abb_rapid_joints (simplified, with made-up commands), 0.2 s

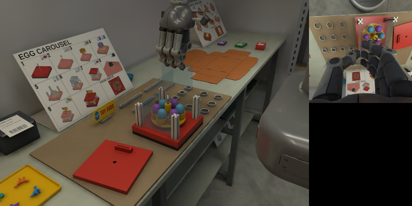R joints 66 33 51 111 -43 60 -103, 516 -181 1025, 1 8 -100, 8 99 8, 0, tips 0 -11 176, 30 9 178, 0 10 178, -30 10 178. Torso joints 820. Base. Camera 87 510 1314, 53 -70 -48, -81 -59 -4
MoveAbsJ [65.6,32.7,51.4,111.3,-42.6,59.5,-102.5], v10, fine, tool0;
g_MoveTo 0.0;
Set_thumb [0.0,-11.3,175.9];
Set_index [30.3,9.3,177.9];
Set_middle [0.0,10.0,177.6];
Set_ring [-30.3,10.0,178.1];
Set_torso [819.9];
Set_base [0.0,0.0,0.0];

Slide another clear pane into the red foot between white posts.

MoveAbsJ [67.0,32.7,52.7,114.5,-42.5,57.3,-105.7], v150, fine, tool0;
Set_thumb [0.0,4.2,168.3];
Set_index [30.3,1.1,174.8];
Set_middle [0.0,4.5,175.4];
Set_ring [-30.3,2.0,175.0];
